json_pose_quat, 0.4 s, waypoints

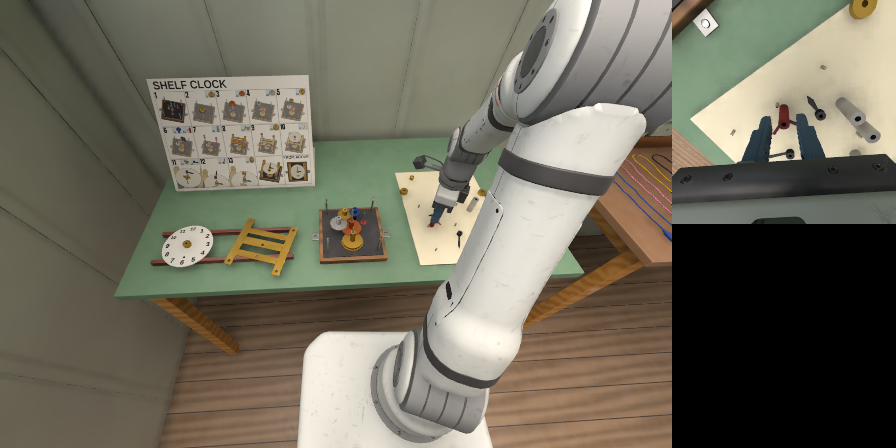R 468 -125 54, 0 0 -100, 91 -42 0, 27. Camera -2 150 625, 60 0 -80, 0 -100 0
{"arm": {"position": [0.468, -0.125, 0.054], "rotation": [0.000, 0.844, 0.537, -0.001], "gripper": 0.027}}

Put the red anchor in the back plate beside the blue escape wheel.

{"arm": {"position": [0.468, -0.125, 0.049], "rotation": [0.002, 0.844, 0.536, 0.001]}}
